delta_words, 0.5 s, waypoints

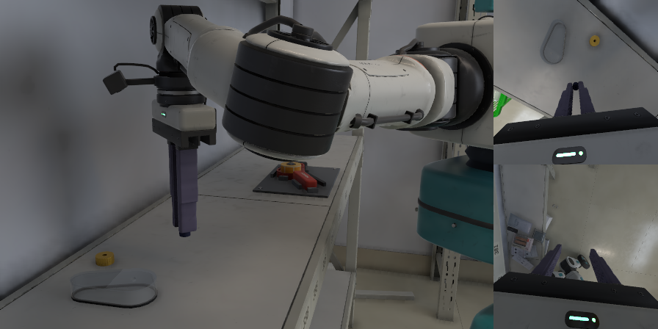R 593 206 1219, 0 100 0, 97 0 -26, 71. L -89 233 637, -1 100 0, -45 -1 89, 15. Base. Camera 303, 0 23 97, 100 0 0

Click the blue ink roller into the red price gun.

R right 0 L right 67 up 7 away 172 ccw 21 tipright 1 close 14 B500500500
